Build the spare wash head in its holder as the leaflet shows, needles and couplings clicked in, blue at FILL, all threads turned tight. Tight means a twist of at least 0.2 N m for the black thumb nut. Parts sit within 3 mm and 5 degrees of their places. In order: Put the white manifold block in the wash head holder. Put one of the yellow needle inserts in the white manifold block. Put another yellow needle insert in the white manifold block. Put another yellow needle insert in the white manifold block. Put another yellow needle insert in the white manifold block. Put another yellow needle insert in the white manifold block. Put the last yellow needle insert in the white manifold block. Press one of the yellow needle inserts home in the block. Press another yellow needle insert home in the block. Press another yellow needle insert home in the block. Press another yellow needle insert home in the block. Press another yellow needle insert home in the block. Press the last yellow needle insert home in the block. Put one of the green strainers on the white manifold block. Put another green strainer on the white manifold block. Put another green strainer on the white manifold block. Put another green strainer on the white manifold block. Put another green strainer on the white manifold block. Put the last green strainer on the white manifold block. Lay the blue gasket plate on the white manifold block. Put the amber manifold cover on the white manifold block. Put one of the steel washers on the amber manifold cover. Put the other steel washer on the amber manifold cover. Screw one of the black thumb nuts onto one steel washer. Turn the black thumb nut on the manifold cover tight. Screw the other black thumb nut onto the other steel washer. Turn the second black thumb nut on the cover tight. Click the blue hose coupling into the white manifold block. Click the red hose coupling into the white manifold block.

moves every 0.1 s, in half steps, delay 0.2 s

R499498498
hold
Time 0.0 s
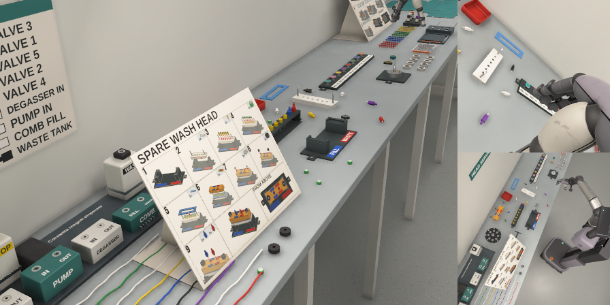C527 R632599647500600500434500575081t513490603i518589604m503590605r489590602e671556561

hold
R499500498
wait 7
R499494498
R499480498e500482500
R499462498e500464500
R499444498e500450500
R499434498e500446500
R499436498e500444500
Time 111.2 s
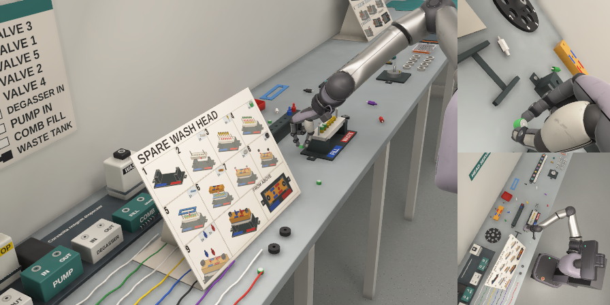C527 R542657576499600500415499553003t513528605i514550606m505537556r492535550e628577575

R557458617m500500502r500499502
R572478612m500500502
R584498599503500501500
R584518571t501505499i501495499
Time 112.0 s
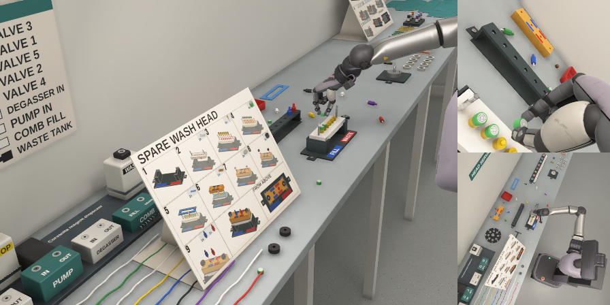C527 R563653605497600501415497553003t513528605i514549606m505537559r492534552e655590576

R503502497t500503499i500497499r500500501
Rt500504499m500500501
Rt501508498i501493498m500499500r500501500
R499500498t501510497i502491497m500500498r500501498
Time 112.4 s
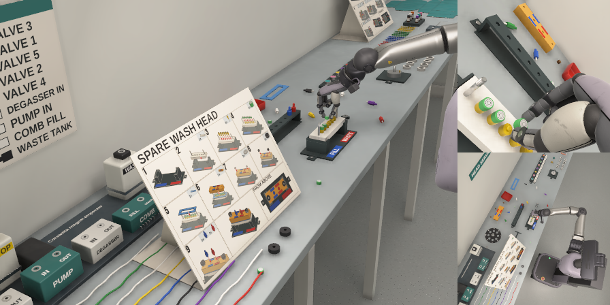C527 R565654604497600501415497553003t513527605i513550605m505537558r492534552e657592576

R499506496
R499512496498500501500t500508498m500500497r500500498
R499516498i501492498r500500498
R499516498t501507498m500500498
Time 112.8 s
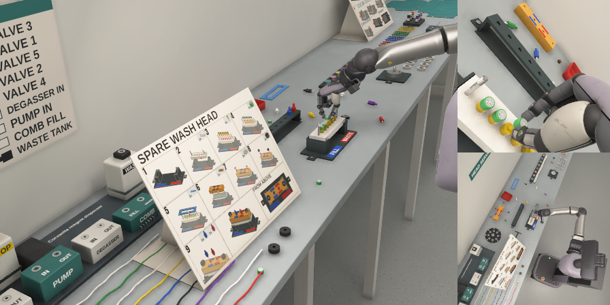C527 R565655604497600501415497553002t513529604i514549605m505537556r492535550e657592576

R499514498i500493498
R499514498t501505499i500494498
R499512498t501504499i500495498m500500501r500500501
R499510498t501503499i501497499
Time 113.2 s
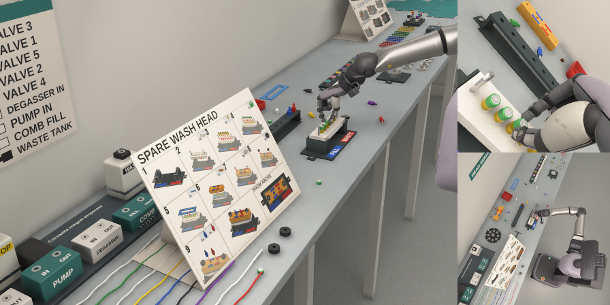C527 R565658604497600500415497553002t513528605i513549606m505537555r492535549e656592576

R499506498t500501500i500499500
Rt500499500i500501500m500500499r500500499
R499504498t500498500i500502500r500500499
Rt500497500i500503500
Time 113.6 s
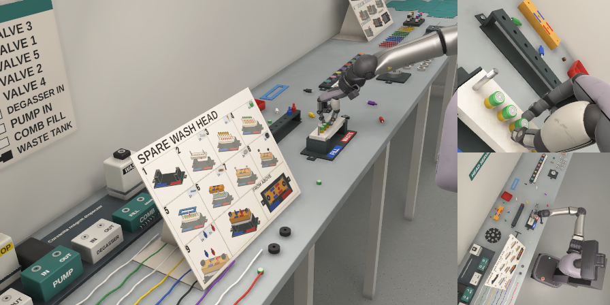C527 R565659604497600500415497553004t513527605i513550606m505537556r492535550e655592576

Rt500496500i499504500
Rt500496500i499506500m500499503r500499503
Rm500498504r500499505
Ri500502500m500500506
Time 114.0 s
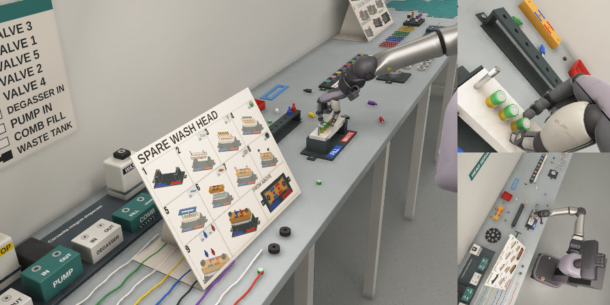C527 R565660604497600500415497553010t512523605i513554606m505537555r492535549e655592577

Rr500500504
Rm500501503
Rm500500502
hold
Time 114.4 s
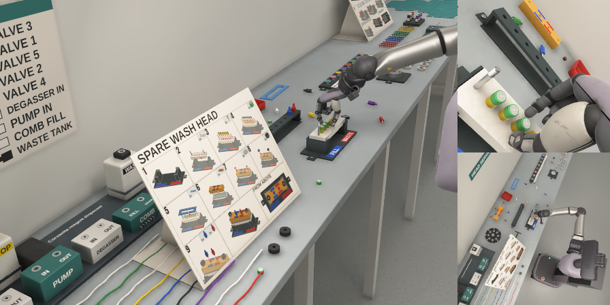C527 R565660604497600500415497553012t512522605i513557606m506536561r492534555e655592577

hold
R499480498t500499500i500501500
R497460493
R492442467e518512496
R487436437e518524497
R480444407499500498500e509522501
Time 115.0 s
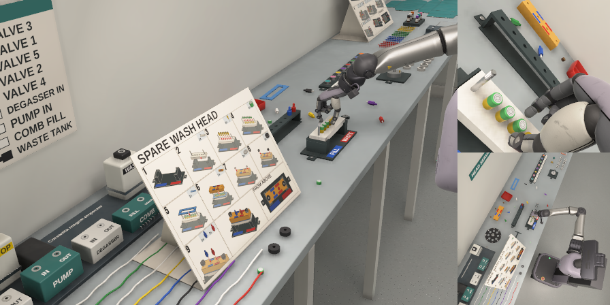C527 R565656604497600500415497553013t512521605i513557606m506536562r492534555e657592576

R477458387e493502503
R474476375501500497500e474474504
R472490369e456454504
R471504368499500498500e441440503
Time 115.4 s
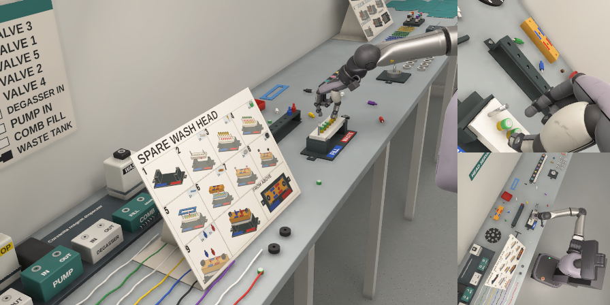C527 R561648589498600500415498553013t512521605i513558606m506536562r492534555e656593576

R471516366
R472530369
R472542374499498498500
R475558388
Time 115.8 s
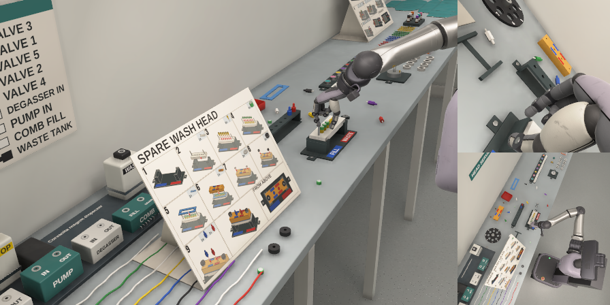C527 R557649568499600501415499553013t512521605i513558606m506536562r492534555e645583577

R479570403497500499500
R487570430
R493562458
R496542478
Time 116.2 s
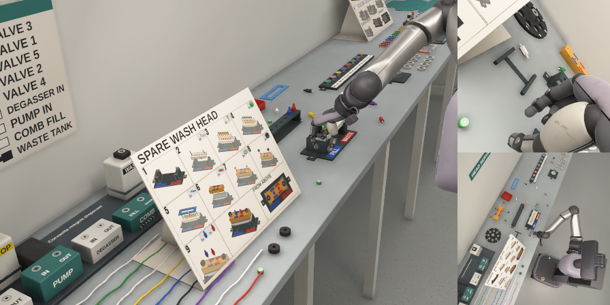C527 R553658551500600501415500553013t512521605i513558606m506536562r492534555e626579576

hold
hold
hold
hold
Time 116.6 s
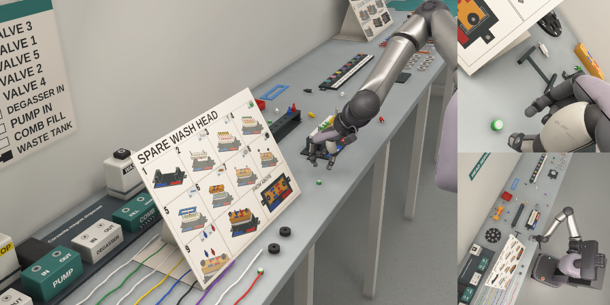C527 R552665547500600500415500553013t512521605i513558606m506536562r492534555e622580576

hold
R495522498
R492544495
R489558493
R492556495
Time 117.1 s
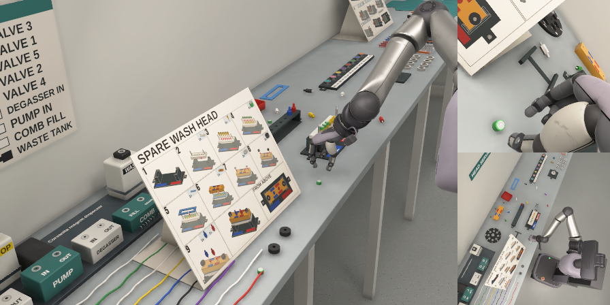C527 R551667547500600500415500553013t512521605i513558606m506536562r492534555e619582576

R496540495
hold
hold
Rt500505500i500494500
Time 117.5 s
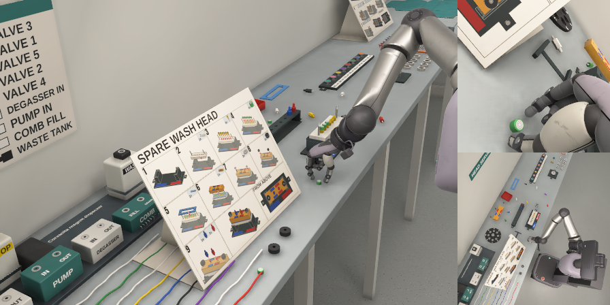C527 R550675547500600500415500553013t512521605i513558606m506536562r492534555e614586576

Rt500506500
Rt500506500i500493500
Rt500502499i500496499
Rt500506499i501491498
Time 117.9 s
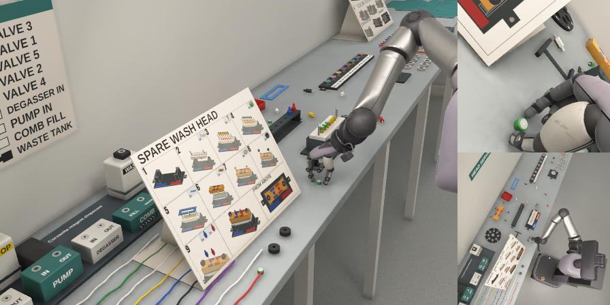C527 R550675547499600500415500553007t512525605i513554606m506536562r492534555e614586576

Rt501509497i502488496m500500497r500500497
hold
Ri501492497
Rt501506499i501495499m500500497r500500498
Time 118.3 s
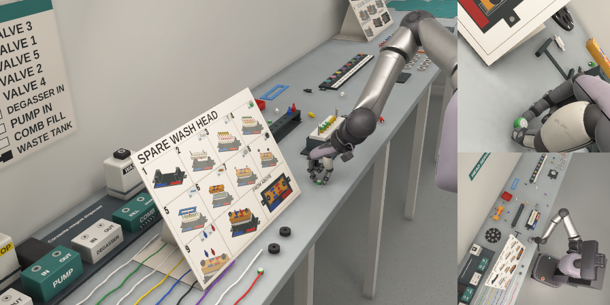C527 R550675547500600500415500553002t513528604i513549605m506536560r492534554e614586576

Rt500504499i500497499r500500498
hold
Rr500501499
hold
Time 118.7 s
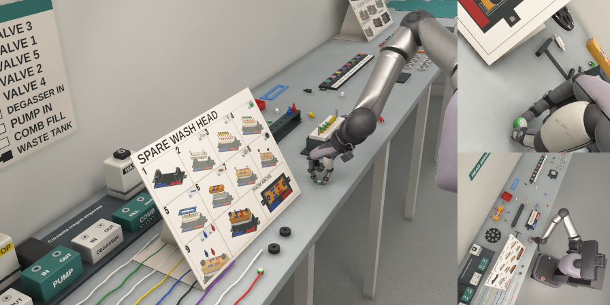C527 R550675547500600500415500553003t513528604i513549605m506536557r492534551e614586576

R500486500
R498462501e522482500
R502432512
R508406533
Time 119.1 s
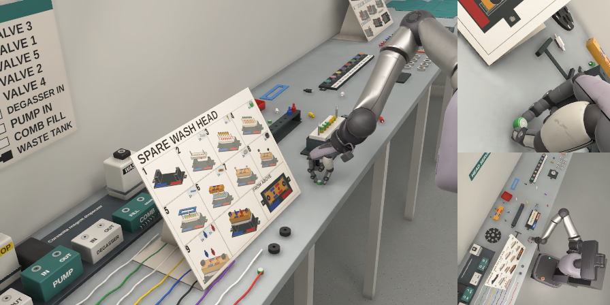C527 R550675547500600500415500553003t512528604i513549605m506536557r492535550e616585576

R516396560
R524398585503500501500e632482504
R529410605e638508504
R534426618501500502500e633532501
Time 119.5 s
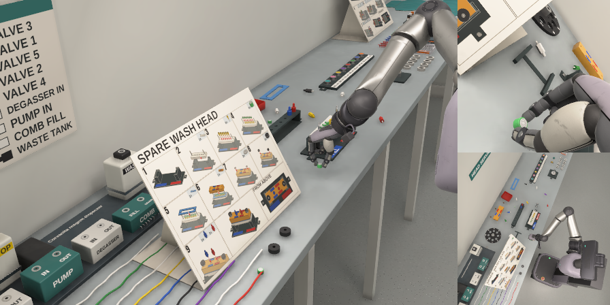C527 R551662552500600500415500553003t512528604i513549605m506536557r492535550e625580576

R535442626501498502500t501506499i501495499
R534456630501498502500t501507498i501494498m500501499e603574500
R536470634i501493498m500501498r500500499e584598501
R538484640t501508498i501492498r500501498e564600499
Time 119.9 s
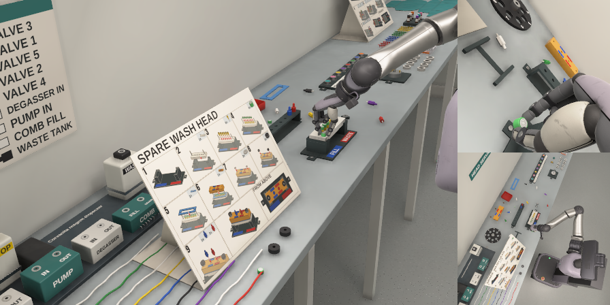C527 R557648573498600500415498553002t512528604i513550605m506536557r492535550e651586576

R540500639503500501500m500500498e545582496
R539520633i501492497m500500498r500501498
R531538610
R523550577503500501500t501506498i501494498
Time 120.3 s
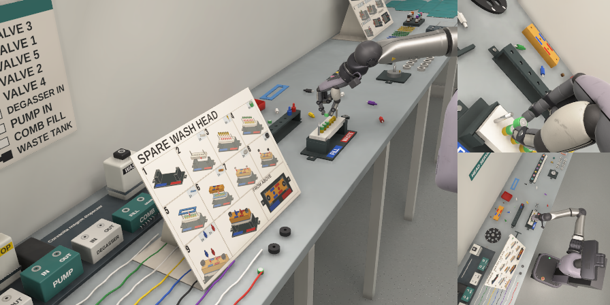C527 R563646596497600500415498553002t513529604i513549606m506537555r492536548e660600576

R512546544
R505528519t501508498i501493498
Rt501505498i501494498m500500501r500499501
Rt501503499i501496499
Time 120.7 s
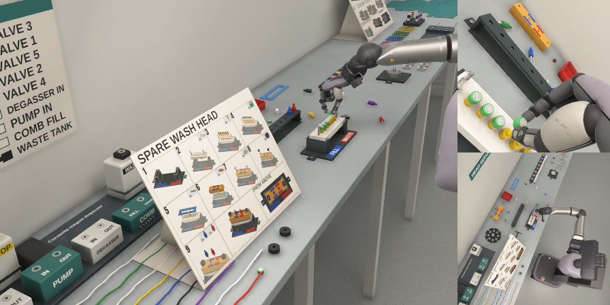C527 R567653608497600501415497553002t513529604i513550605m506537554r492536547e660601576

R499500498m500500502r500499502
Rm500500502
R499500498t500504499i500496499r500500502
R499506498
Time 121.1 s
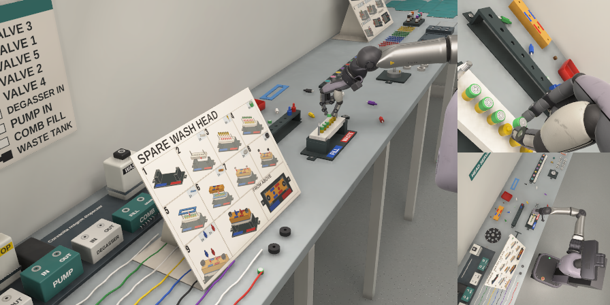C527 R567654609497600501415496553003t513528604i514550606m506537555r492535549e660601576

R500514500503500501500
R500518500
R500518500
R499516498
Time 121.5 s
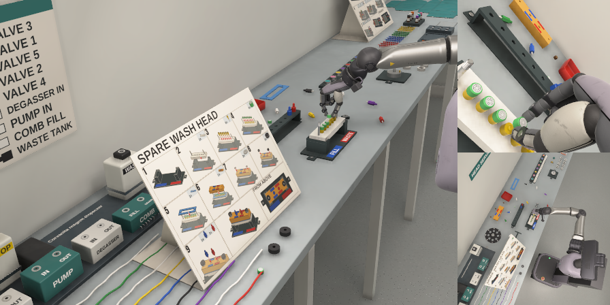C527 R567655609496600502415496553003t513528604i513550606m506537556r492535550e660601576

R499512498
R499512498
R501510497t500503499i500497499m500500501
R499508498t500501500i500499500
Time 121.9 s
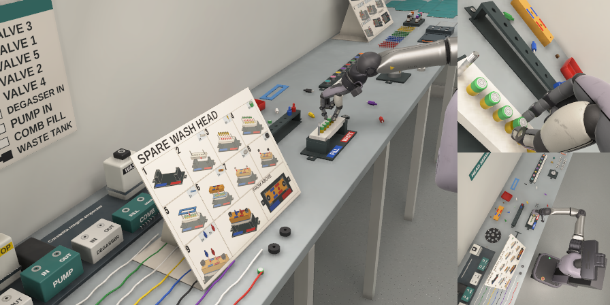C527 R567658609496600502415495552003t513528604i513550606m506537556r492535550e660602576

Rt500499500i500501500m500500499
Rt500498500i500502500m500500499
Rt500496500i499503500
Rt500495500i499505500
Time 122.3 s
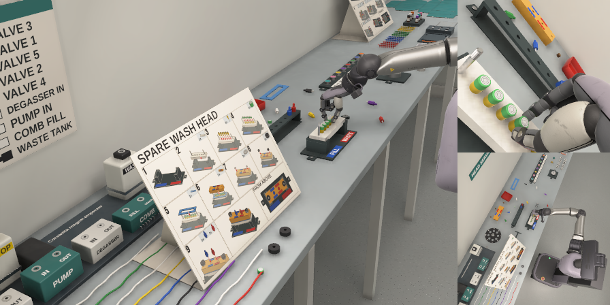C527 R567660609496600502415495553004t513528604i513550606m506537557r492535550e660601576

Ri500505500m500500502r500499502
Rt500498500m500501503r500499504
Rm499501503
Rm499500502
